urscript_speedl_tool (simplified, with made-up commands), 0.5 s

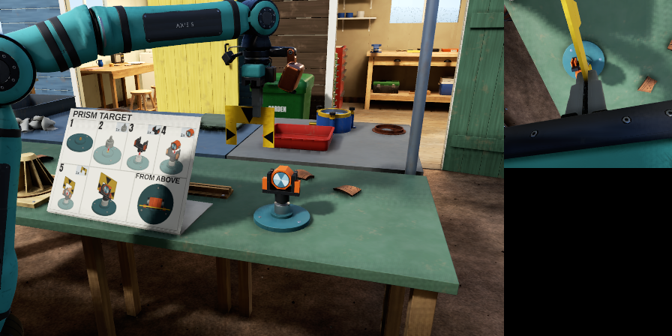R 11 206 1000, 0 100 1, 29 0 96, 3. Base. Camera 484, 0 34 94, 100 1 0

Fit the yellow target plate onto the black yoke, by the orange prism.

speedl(in_tool([-0.141, -0.068, 0.043, 0.00, 0.00, 0.00]), a=5)
rq_move(255)
set_base([0.000, 0.000, 0.000])
